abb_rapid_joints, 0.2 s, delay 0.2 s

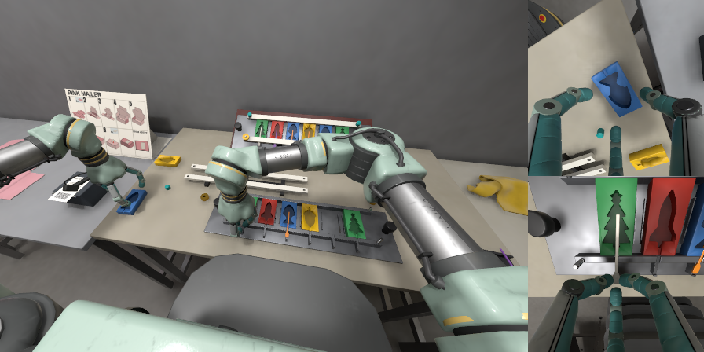R joints 88 -6 -94 103 -126 105 16, 342 125 63, 0 0 -100, -50 -87 0, 10, tips 0 -13 146, 11 7 147, -12 7 145. L joints 75 82 -79 96 -125 104 76, 397 541 60, 0 0 -100, -8 100 0, 76, tips 0 46 147, 39 -23 146, -40 -23 147. Torso joints 359. Base. Camera 104 17 544, 68 11 -73, 16 -99 0
T_ROB_R: MoveAbsJ [87.9,-5.7,-93.8,103.4,-126.3,104.9,16.1], vmax, fine, tool0;
T_ROB_R: g_MoveTo 10.2;
T_ROB_R: Set_thumb [0.0,-12.7,145.8];
T_ROB_R: Set_index [10.8,7.1,146.6];
T_ROB_R: Set_middle [-11.9,7.1,144.7];
T_ROB_L: MoveAbsJ [74.7,82.5,-78.6,96.4,-125.3,104.1,75.7], vmax, fine, tool0;
T_ROB_L: g_MoveTo 75.9;
T_ROB_L: Set_thumb [0.0,46.4,146.8];
T_ROB_L: Set_index [39.1,-23.1,146.1];
T_ROB_L: Set_middle [-39.7,-23.2,147.1];
Set_torso [358.9];
Set_base [0.0,0.0,0.0];

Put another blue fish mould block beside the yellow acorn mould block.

T_ROB_R: MoveAbsJ [86.7,-5.7,-95.2,103.3,-127.1,103.7,15.4], vmax, fine, tool0;
T_ROB_R: g_MoveTo 0.0;
T_ROB_R: Set_thumb [0.0,-8.8,144.1];
T_ROB_R: Set_index [7.6,2.2,144.3];
T_ROB_R: Set_middle [-12.1,7.0,144.7];
T_ROB_L: MoveAbsJ [69.6,82.0,-79.6,96.7,-123.3,96.5,80.9], vmax, fine, tool0;
T_ROB_L: g_MoveTo 81.9;
T_ROB_L: Set_thumb [0.0,49.4,146.8];
T_ROB_L: Set_index [42.1,-24.0,147.1];
T_ROB_L: Set_middle [-42.8,-24.2,147.1];
